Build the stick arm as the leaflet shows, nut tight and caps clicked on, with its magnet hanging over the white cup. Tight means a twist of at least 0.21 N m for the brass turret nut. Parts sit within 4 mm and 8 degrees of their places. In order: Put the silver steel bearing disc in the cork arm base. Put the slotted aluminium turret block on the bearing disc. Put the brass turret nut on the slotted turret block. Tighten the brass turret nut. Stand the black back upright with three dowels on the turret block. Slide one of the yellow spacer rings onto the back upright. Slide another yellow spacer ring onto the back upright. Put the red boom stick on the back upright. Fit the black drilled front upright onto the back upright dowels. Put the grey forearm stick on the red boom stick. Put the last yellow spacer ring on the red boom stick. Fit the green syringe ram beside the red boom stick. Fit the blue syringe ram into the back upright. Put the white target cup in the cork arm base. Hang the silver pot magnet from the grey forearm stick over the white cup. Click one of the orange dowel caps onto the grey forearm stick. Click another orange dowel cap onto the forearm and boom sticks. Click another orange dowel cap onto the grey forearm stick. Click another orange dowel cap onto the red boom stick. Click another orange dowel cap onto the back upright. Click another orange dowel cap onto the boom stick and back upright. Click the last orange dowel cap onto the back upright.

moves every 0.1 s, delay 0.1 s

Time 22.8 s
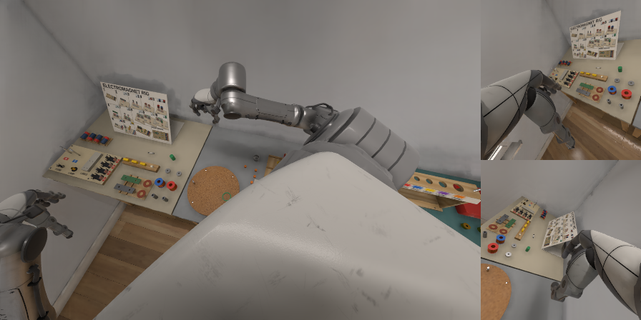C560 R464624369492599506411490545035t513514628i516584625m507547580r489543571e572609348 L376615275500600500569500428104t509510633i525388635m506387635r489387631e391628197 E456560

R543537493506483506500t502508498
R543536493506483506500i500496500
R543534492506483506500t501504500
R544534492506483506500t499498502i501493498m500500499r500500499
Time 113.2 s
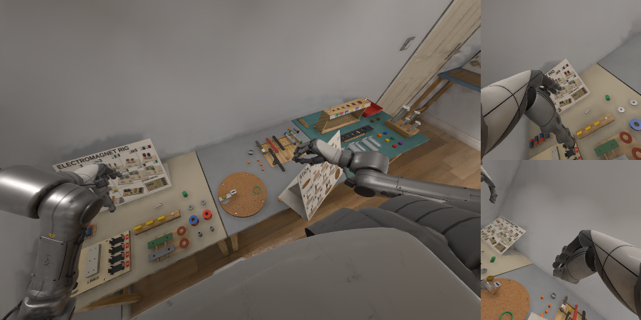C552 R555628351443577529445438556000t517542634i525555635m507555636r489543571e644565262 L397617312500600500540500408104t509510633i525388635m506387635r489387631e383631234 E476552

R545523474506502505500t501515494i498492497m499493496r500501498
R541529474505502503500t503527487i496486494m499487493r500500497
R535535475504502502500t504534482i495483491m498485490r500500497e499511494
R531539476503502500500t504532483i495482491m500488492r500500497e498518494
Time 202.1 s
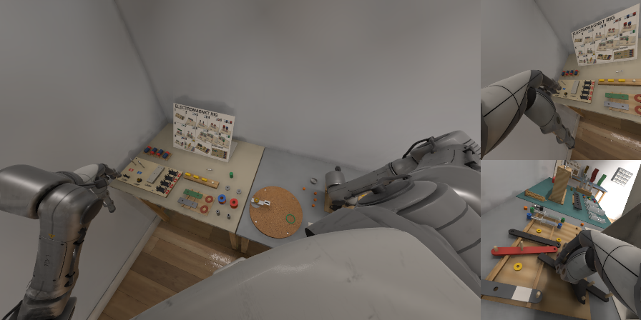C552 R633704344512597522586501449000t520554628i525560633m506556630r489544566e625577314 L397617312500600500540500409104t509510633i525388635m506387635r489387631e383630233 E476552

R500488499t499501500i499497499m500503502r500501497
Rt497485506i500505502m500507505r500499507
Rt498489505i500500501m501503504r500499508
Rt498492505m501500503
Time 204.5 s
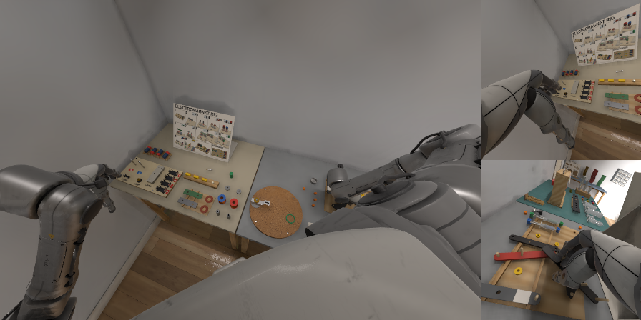C552 R633701344512597522586501449028t515529635i527574636m508572635r489543570e626575314 L397617312500600500540500409104t509510633i525388635m506387635r489387631e383630233 E476552

Rt500499500m498506500
hold
Rm499501500
Ri500498500m500499500
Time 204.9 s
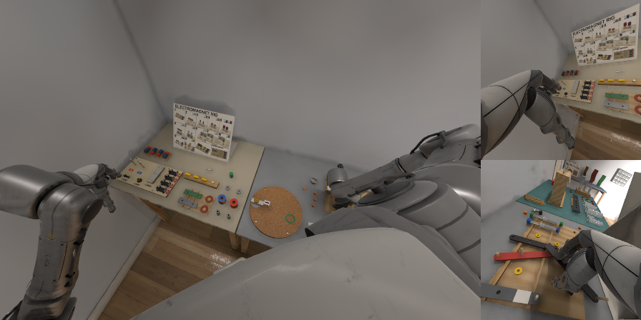C552 R633701344512597522586501449040t514525634i525580635m506581635r489544571e626575314 L397617312500600500540500409104t509510633i525388635m506387635r489387631e383630233 E476552

hold
Ri500497500m501498500
Rm501498500
Ri500498500m501497500
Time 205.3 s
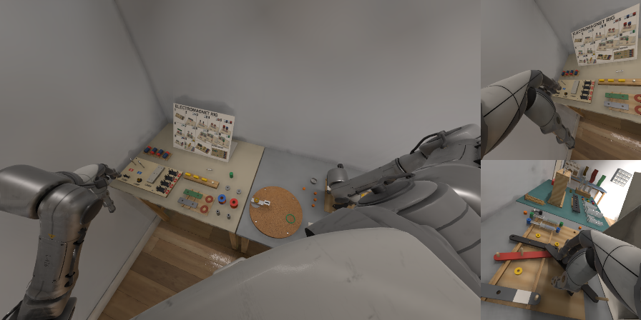C552 R633701344512597522586501449038t514525634i525578635m506580635r489544571e626575314 L397617312500600500540500409104t509510633i525388635m506387635r489387631e383630233 E476552

Ri500498500
Rm501498500
hold
hold
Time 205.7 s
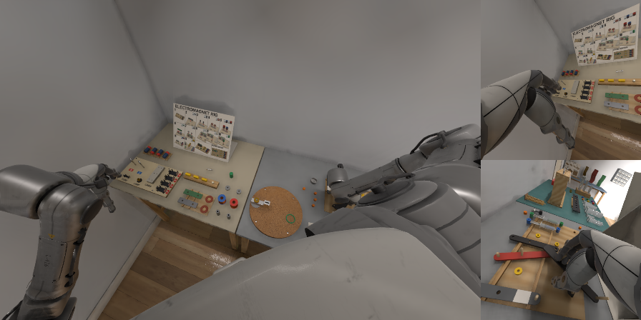C552 R633701344512597522586501449036t514525634i525576635m507577635r489544571e626575314 L397617312500600500540500409104t509510633i525388635m506387635r489387631e383630233 E476552

R502499499
R505500500
R506501501i500501501
R505501500m500500501
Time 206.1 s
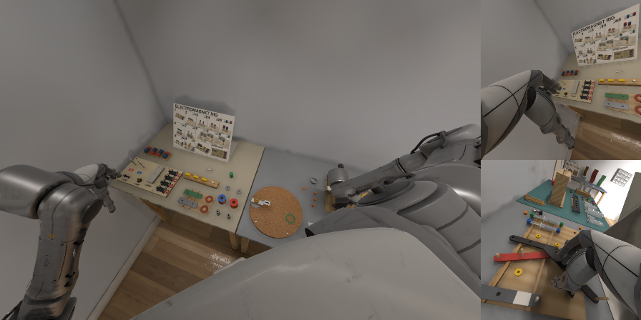C552 R634701344512597522586501449035t514525634i525576635m507576635r489544571e626575313 L397617312500600500540500409104t509510633i525388635m506387635r489387631e383630233 E476552

R503501500
R502502500
R500503499
R500503498
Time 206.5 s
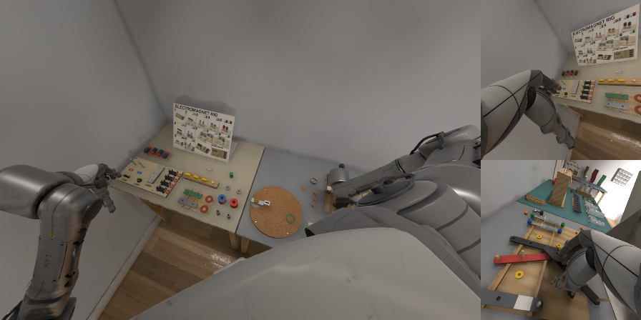C552 R635702344512597522586501449036t514525634i526577636m507576636r489544571e626576313 L397617312500600500540500409104t509510633i525388635m506387635r489387631e383630233 E476552

R500503499
R499502499i500499499m500500499
hold
hold
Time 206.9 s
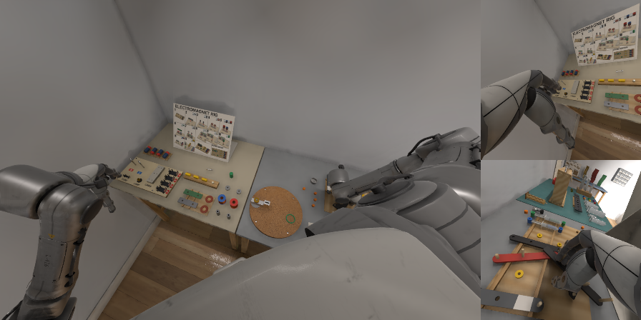C552 R636704344512597522586501449035t514525634i526577636m507576636r489544571e625577313 L397617312500600500540500409104t509510633i525388635m506387635r489387631e383630233 E476552

Rm500501500
hold
R500499499i499500500
hold
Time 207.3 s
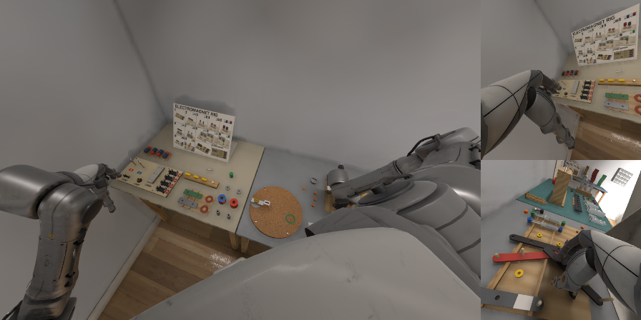C552 R635704344512597522586501449035t514525634i526576635m507576635r489544571e625577313 L397617312500600500540500409104t509510633i525388635m506387635r489387631e383630233 E476552

hold
hold
Rt500498500i500503501m500499499
Rt498490502i499513503m499490493
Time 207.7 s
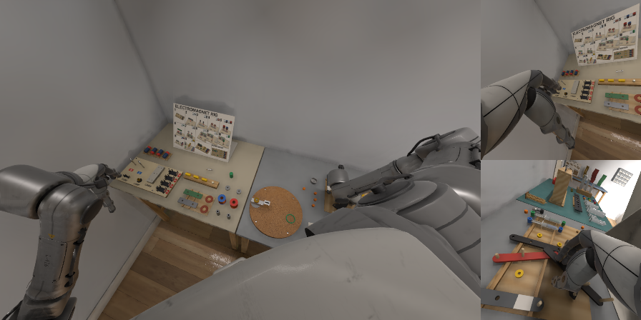C552 R636704344512597522586501449036t514524634i525577635m506576635r489544571e625578313 L397617312500600500540500409104t509510633i525388635m506387635r489387631e383630233 E476552

Rt496477502i495525502m499473471
Rt495471499i495527499m500474458
Rt496476496i494522496m501484457
Rt498486497i495512497m501496474
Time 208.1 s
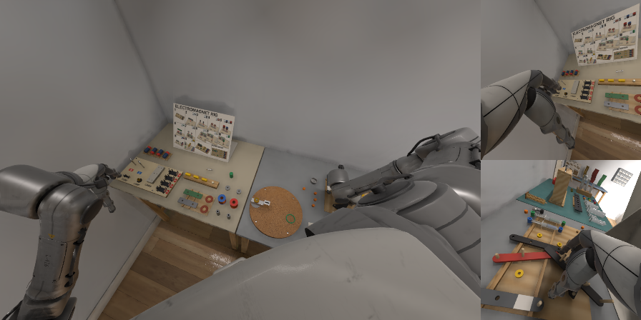C552 R636704344512597522586501449060t510499635i521603637m506549599r489544571e625578313 L397617312500600500540500409104t509510633i525388635m506387635r489387631e383630233 E476552

hold
Rm500500496
hold
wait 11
R500494498500501499500
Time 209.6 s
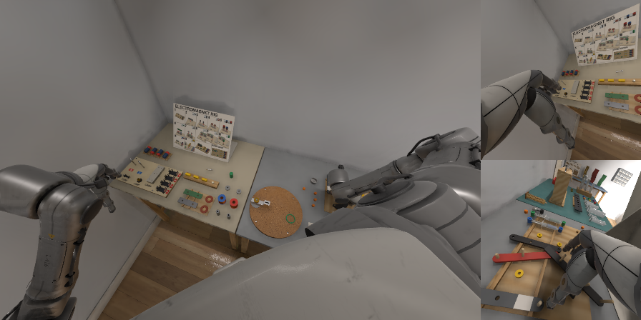C552 R636704344512597522586501449074t509490633i517612634m506547580r489544571e625578313 L397617312500600500540500409104t509510633i525388635m506387635r489387631e383630233 E476552

R500489496500503499500
R500490493499508498500
R501493491498512497500
R502496490498514496500
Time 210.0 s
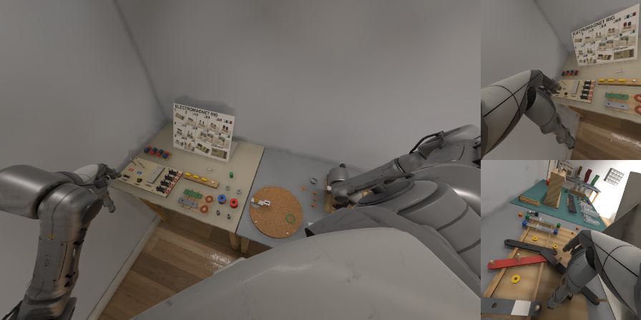C552 R636701342516597520581498442074t509490633i517612634m506547580r489544571e626576314 L397617312500600500540500409104t509510633i525388635m506387635r489387631e383630233 E476552

R502497489497515496500
R502497488497516496500
R502497489498515496500
R501498493499509497500
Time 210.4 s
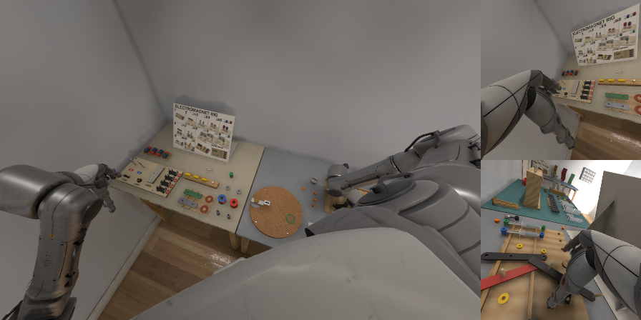C552 R638700338525596512566492426074t509490633i517612634m506547580r489544571e624577315 L397617312500600500540500409104t509510633i525388635m506387635r489387631e383630233 E476552

R500498497499503499500
hold
R500499499
hold
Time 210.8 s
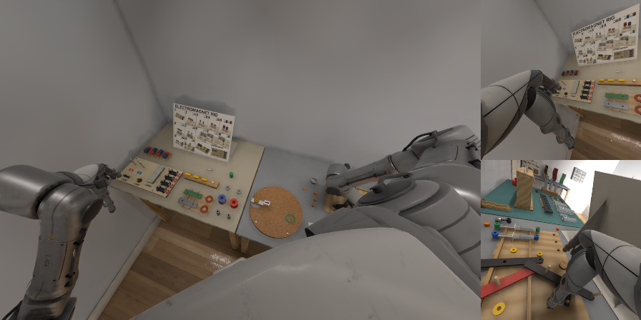C552 R638699337527596510562490422074t509490633i517612634m506547580r489544571e624578316 L397617312500600500540500409104t509510633i525388635m506387635r489387631e383630233 E476552

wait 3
Rm500500502
Ri503500500m499502516
Ri506500500m499515538
Ri507501500m500549550
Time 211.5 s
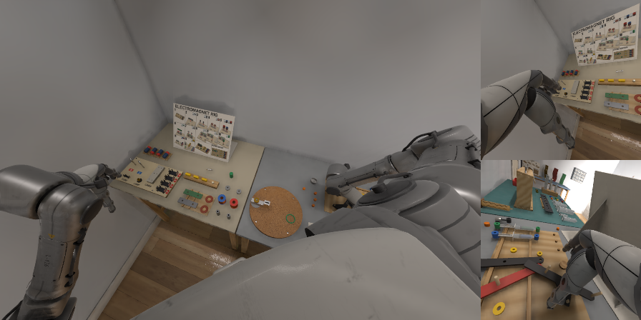C552 R638700337527596510562490422074t509490633i518612635m506547590r489544571e624578316 L397617312500600500540500409104t509510633i525388635m506387635r489387631e383630233 E476552

Ri506501500m501561537
Rm501544515
Rm501524501
hold
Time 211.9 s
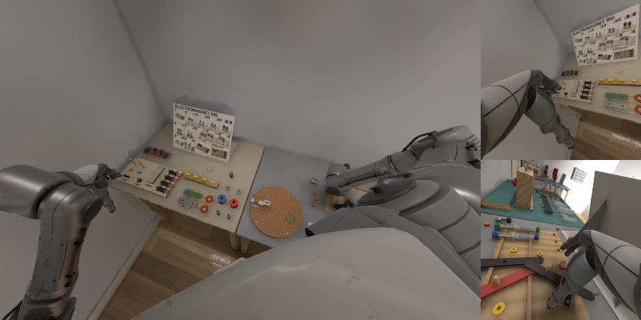C552 R638700337527596510562490422103t509490633i525613634m506606635r489544571e624578316 L397617312500600500540500409104t509510633i525388635m506387635r489387631e383630233 E476552

hold
Rt500503501i500498501m500498501
Rt501507501i500493501m500493501
Rt502510501i500489501m500490501
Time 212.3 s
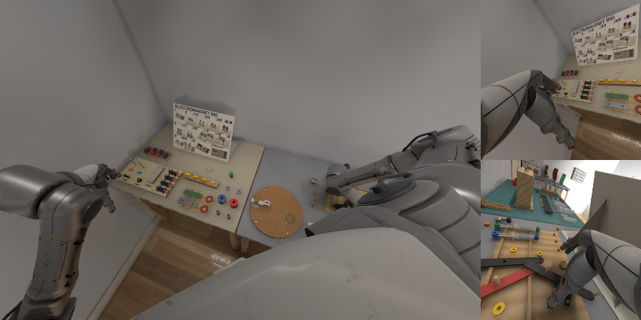C552 R638700337527596510562490422104t509491633i525612635m507611635r489544571e624578316 L397617312500600500540500409104t509510633i525388635m506387635r489387631e383630233 E476552

Rt502511500i500488500m500489500
Rt502509500i500490500m500489500
Rt502509500i500491500m500489500
Rt502510500i500490500m500489500
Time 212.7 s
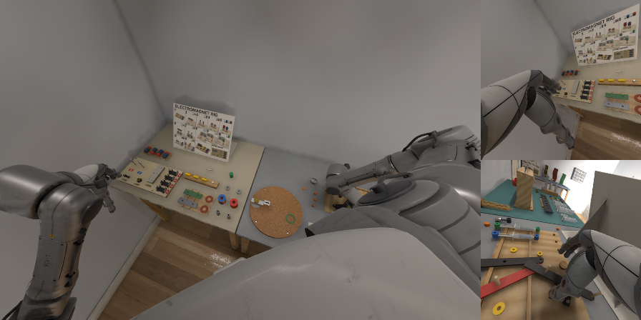C552 R638700337527596510562490422077t511504634i525597636m507597636r489544571e624578316 L397617312500600500540500409104t509510633i525388635m506387635r489387631e383630233 E476552

Rt502511500i500490500m500489500
Rt502510500i500490500m500489500
Rt502510500i500490500m500489500
Rt502509500i500489499m500494499
